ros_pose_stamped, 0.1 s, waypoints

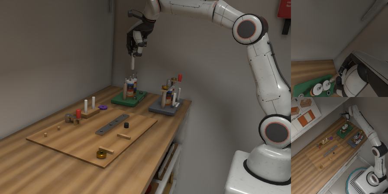R 744 -169 1072, -1 1 -100, 81 -59 -1, 3, tips 25 48 154, 26 82 157, 9 64 90, -15 60 80, -31 59 72. Base. Camera 168 930 1276, 39 -87 -31, -90 -43 9
pose: {position: {x: 0.7442, y: -0.1692, z: 1.0716}, orientation: {x: -0.891, y: -0.453, z: 0.001, w: 0.005}}
gripper: {position: 0.0032}
thumb: {thumb_x: 0.0246, thumb_y: 0.0480, thumb_z: 0.1541}
index: {index_x: 0.0256, index_y: 0.0815, index_z: 0.1567}
middle: {middle_x: 0.0094, middle_y: 0.0635, middle_z: 0.0898}
ring: {ring_x: -0.0146, ring_y: 0.0602, ring_z: 0.0801}
little: {little_x: -0.0311, little_y: 0.0595, little_z: 0.0724}
base: {forward: 0.0000, left: 0.0000, turn_left: 0.000}

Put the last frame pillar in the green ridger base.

pose: {position: {x: 0.7439, y: -0.2283, z: 1.0633}, orientation: {x: -0.899, y: -0.438, z: 0.002, w: -0.001}}
gripper: {position: 0.0000}
thumb: {thumb_x: 0.0254, thumb_y: 0.0547, thumb_z: 0.1516}
index: {index_x: 0.0268, index_y: 0.0749, index_z: 0.1537}
middle: {middle_x: 0.0094, middle_y: 0.0636, middle_z: 0.0898}
ring: {ring_x: -0.0149, ring_y: 0.0606, ring_z: 0.0799}
little: {little_x: -0.0302, little_y: 0.0592, little_z: 0.0732}
base: {forward: 0.0000, left: 0.0001, turn_left: 0.000}
